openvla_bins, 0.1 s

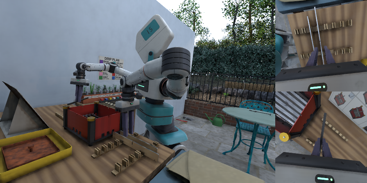R -452 68 1026, -10 99 1, -98 -10 16, 10. L -47 210 688, 1 100 8, -65 6 -76, 28. Base. Camera 387, 7 -99 -14

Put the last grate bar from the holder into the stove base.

145 123 117 129 110 125 0 128 128 128 128 128 128 56 128 128 128
